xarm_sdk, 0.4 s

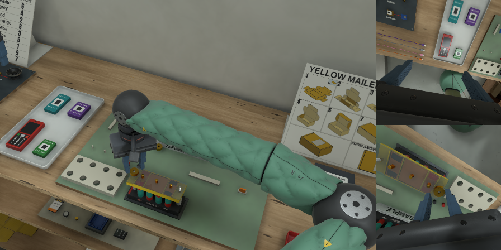R 685 6 927, 0 0 -100, -65 76 0, 30. L 748 477 1112, 0 0 -100, 0 -100 0, 110. Camera 122 -286 1689, 70 19 -69, 33 -94 7
right.set_servo_cartesian([685.1, 6.3, 927.0, 179.9, 0.0, -139.2])
right.set_gripper_position(235)
left.set_servo_cartesian([748.2, 476.8, 1112.2, 179.9, 0.1, 0.1])
left.set_gripper_position(850)

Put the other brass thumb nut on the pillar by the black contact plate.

right.set_servo_cartesian([761.2, 8.2, 937.7, 180.1, 10.4, -158.2])
right.set_gripper_position(322)
left.set_servo_cartesian([747.9, 476.9, 1112.3, 179.9, 0.1, 0.0])
